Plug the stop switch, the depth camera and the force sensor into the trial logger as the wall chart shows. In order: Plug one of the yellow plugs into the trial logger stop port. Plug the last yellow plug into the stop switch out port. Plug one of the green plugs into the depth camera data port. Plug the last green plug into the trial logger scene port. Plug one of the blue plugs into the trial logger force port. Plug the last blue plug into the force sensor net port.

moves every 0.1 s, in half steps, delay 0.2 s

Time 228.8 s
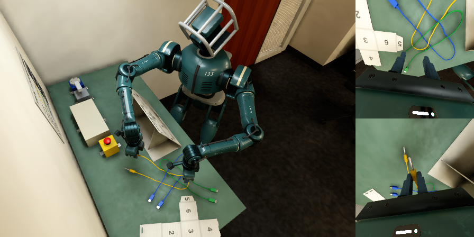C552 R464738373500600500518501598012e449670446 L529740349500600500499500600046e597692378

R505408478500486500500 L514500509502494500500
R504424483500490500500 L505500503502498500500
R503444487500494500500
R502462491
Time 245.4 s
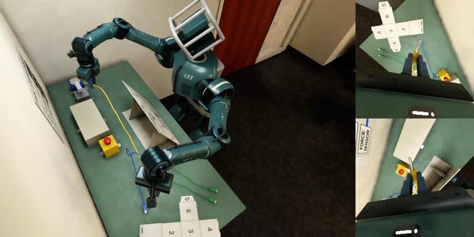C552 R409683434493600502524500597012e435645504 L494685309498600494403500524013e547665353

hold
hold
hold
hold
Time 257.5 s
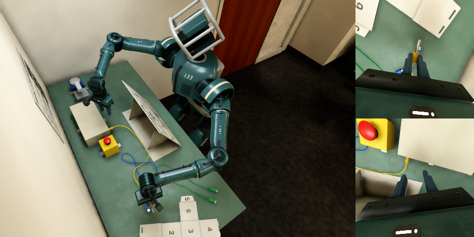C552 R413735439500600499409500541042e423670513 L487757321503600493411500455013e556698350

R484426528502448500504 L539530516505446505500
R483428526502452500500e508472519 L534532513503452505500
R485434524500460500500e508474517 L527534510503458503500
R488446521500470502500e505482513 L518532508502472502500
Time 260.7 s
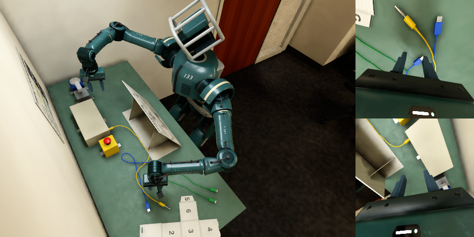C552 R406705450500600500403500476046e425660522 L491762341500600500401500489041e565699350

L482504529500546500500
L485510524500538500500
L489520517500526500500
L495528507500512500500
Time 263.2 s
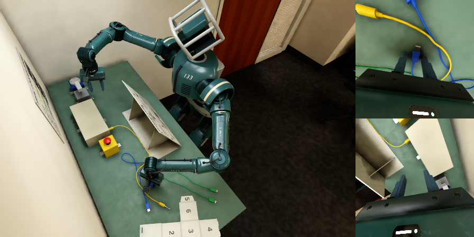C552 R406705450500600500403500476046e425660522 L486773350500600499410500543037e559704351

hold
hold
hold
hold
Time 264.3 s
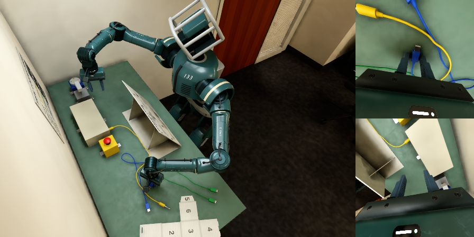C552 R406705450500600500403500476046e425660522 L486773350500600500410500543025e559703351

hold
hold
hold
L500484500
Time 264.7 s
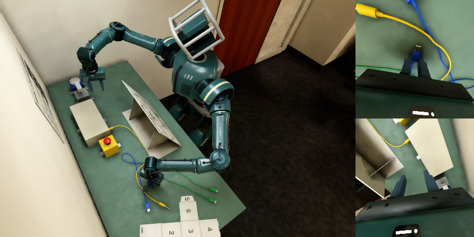C552 R406705450500600500403500476046e425660522 L486773350500600500410500543016e559703351

L500468500
L500448498500498500500
L497434495500496500500
L491424488500492500500
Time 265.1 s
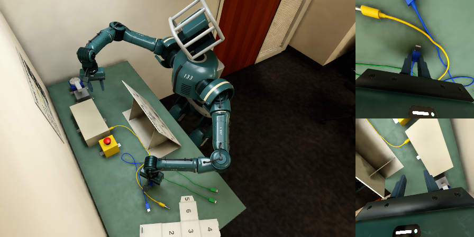C552 R406705450500600500403500476046e425660522 L486769350500600499410500543016e560702350

L488424482500488500500
L480430474502480500500
L471440464502472500500
L463456453500464500500
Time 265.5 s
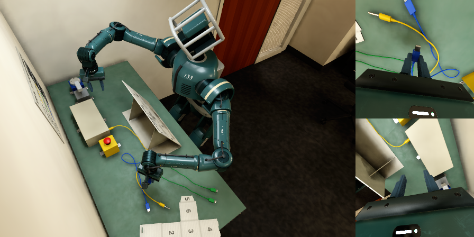C552 R406705450500600500403500476046e425660522 L484754348500600499407500538016e559697350

L458476444500456500500
L455492438500452500500
L453504437498454500500e435492513
L453512437498454500500e432490518
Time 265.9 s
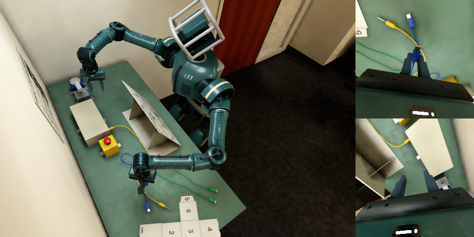C552 R406705450500600500403499476046e425660522 L477744338500600501401500512016e550694350

L455520438498454500500
L461538447498460500500
L468554458498468500500
L479566472498480500500
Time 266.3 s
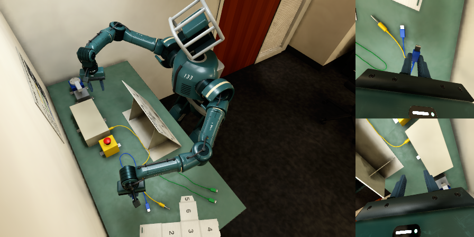C552 R406705450499600500403499476046e425660522 L467746325500600501403501477016e535693354

L491570486498490500500
L496566493498496500500
L497558495498498500500
L497548497
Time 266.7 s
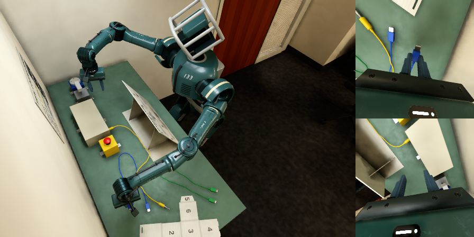C552 R406705450500600500403499476046e425660522 L462759319500600501408500461016e523697361

L500538498
L500528500
L500520500
L500512500
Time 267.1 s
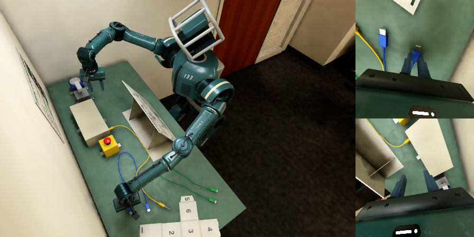C552 R406705450500600500403500476046e425660522 L461769318500600500408500460016e518702365

hold
hold
hold
L500498500500498500515
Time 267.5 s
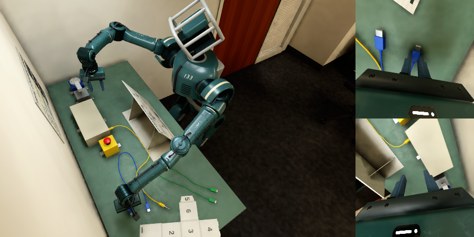C552 R406705450500600500403500476046e425660522 L461772318500600500408500460016e516703367

hold
L500500500500500500500
hold
hold
hold
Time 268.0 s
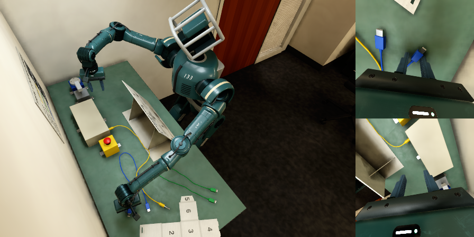C552 R406705450500600500403500476046e425660522 L462772318500600500409500459031e517703367

L500488500
L502466502500498500500
L515456503500490500504
L537466508502480500500
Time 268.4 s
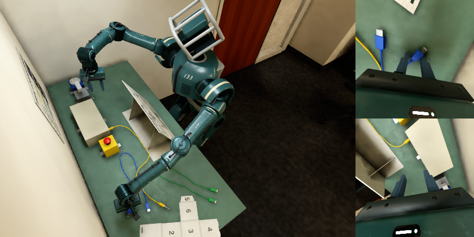C552 R406705450500600500403500476046e425660522 L461772318500600500409500459031e517703366

L552476511502474500500e590494453
L558480513500472500505e591492459
L572482518500462500500e601494465
L589484521502450500504
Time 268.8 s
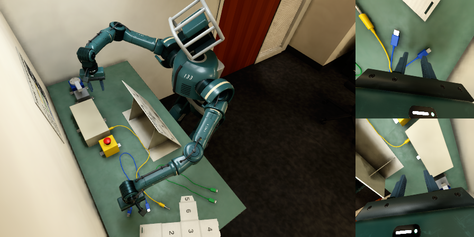C552 R406705450500600500403500476046e425660522 L468764319500600500415500448035e533701357

L597488521502446502500
L593496522502448502500
L578510519502458500500
L561524515502470500500
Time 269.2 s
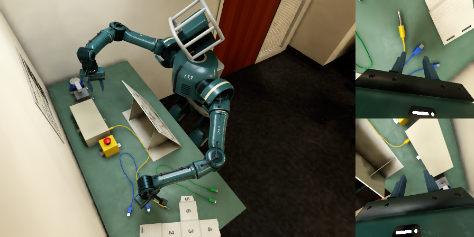C552 R406705450500600500403500476046e425660522 L486760323500600499436499423044e556700350

L535532508502484500500
L511532504502494500505
L500522500
L500508500500500500497
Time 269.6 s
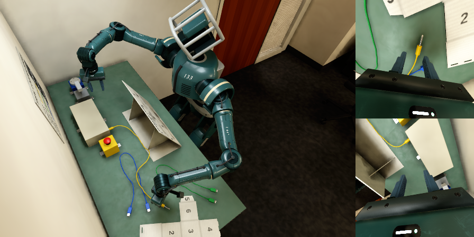C552 R406705450500600500403500476046e425660522 L499764327500600500456499410044e570700350

L500500500
hold
hold
L500500498502500500495
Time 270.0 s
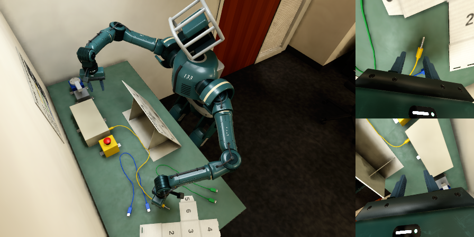C552 R406705450500600500403500476046e425660522 L499767327500600500457500410046e570701350

L499502494
L498502490500500498496
L496502491
L498502492500498500497
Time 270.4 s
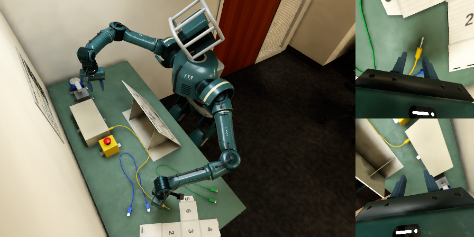C552 R406705450500600500403500476046e425660522 L499767326500600501457501410037e569701350

L499506494
L499508496
L500510498
L500510500
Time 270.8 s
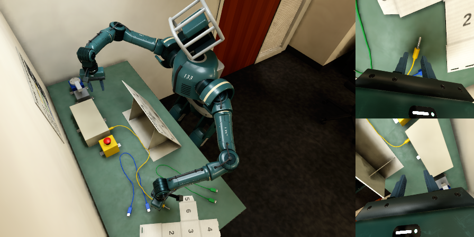C552 R406705450500600500403500476046e425660522 L499768324500600500457501410034e568702350

L500510500
L500510500
L500510500
L500510500
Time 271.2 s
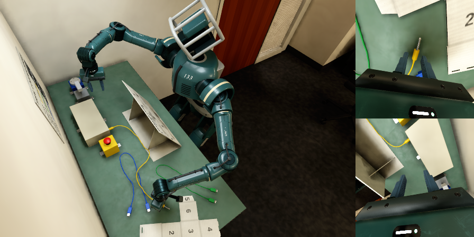C552 R406705450500600500403500476046e425660522 L499770324500600500457500410034e567702350

L500510500
L500508500
L500508500
L500508500
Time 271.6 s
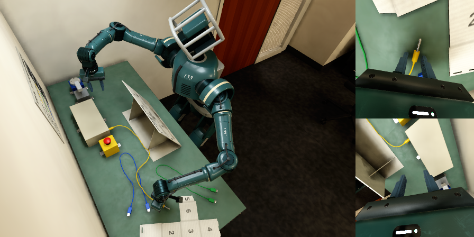C552 R406705450500600500403500476046e425660522 L499772324500600500457501410034e567703351

L500508500
L500500500
hold
hold
hold
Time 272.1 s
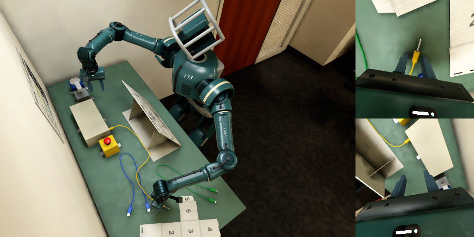C552 R406705450500600500403499476046e425660522 L499773324500600500457501410034e567704351

hold
hold
hold
L500498500500500500466
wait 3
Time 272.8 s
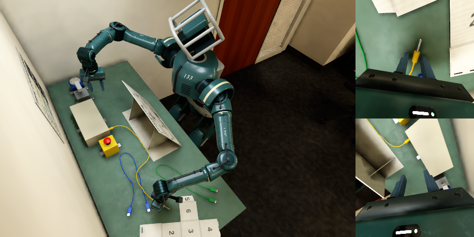C552 R406705450500600500403500476046e425660522 L499773324500600500457501410031e567704351

hold
hold
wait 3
Le497478495
Le496462493
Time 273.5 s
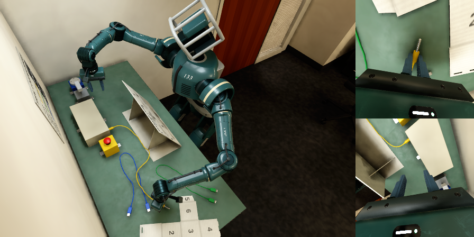C552 R406705450500600500403500476046e425660522 L499773324500600500457500410013e567704351

Le497466495
Le493472495
Le488468494
Le487466495
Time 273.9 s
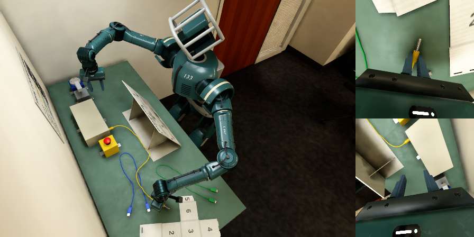C552 R406705450500600500403500476046e425660522 L498773324500600500457500410013e566698350

Le491468498
Le489466498
Le485464497
Le485468497
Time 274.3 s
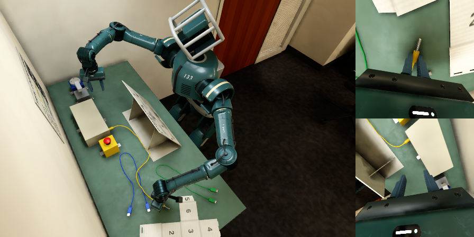C552 R406705450500600500403500476046e425660522 L498773324500600500457501410013e564691349

Re500498500 Le484468500
Le480464503
Le478466503
Le474466504
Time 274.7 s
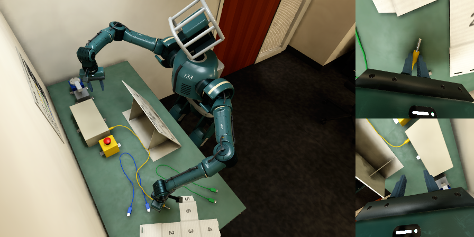C552 R406705450500600500403499476046e425660522 L498773324500600501457501410013e560684349

hold
Le490488502
L502500500
hold
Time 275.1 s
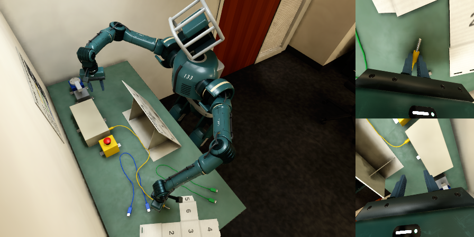C552 R406705450500600500403500476046e425660522 L498773324500600501457501410013e556677349

hold
L500496500
L498476500e512496499
L495452505500502498500e522494499
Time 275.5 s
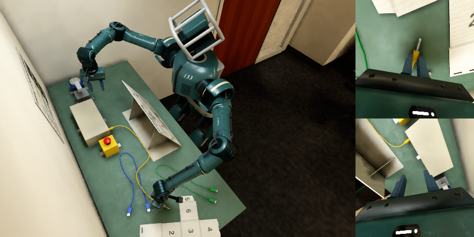C552 R406705450500600500403500476046e425660522 L499773324500600501457501410013e556676349

L482432529500510498500e527492500
L465424553500520500500e518494500
L453422570500528500500e506496501
L446424578500534500500e488486503
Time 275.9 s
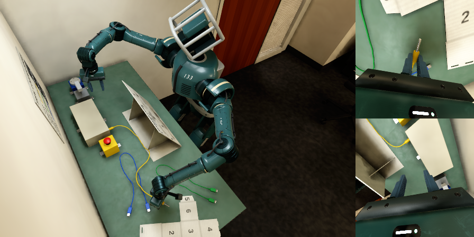C552 R406705450500600500403500476046e425660522 L497763327501600500455501411013e560675349

L444428585500538500500
L442428587500540500500
L442428587502544500500
L442430585502544500500
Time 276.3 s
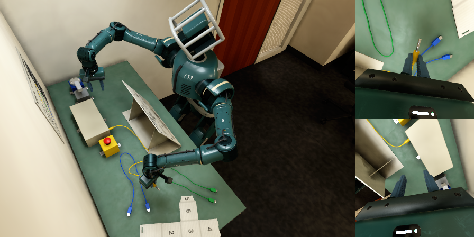C552 R406705450500600500403500476046e425660522 L486747343500600499434500425013e558672350

L442430587500546500500e441462522
L442430587500546500500e438460526
L442428587500548500500e437462531
L442428585502548500500
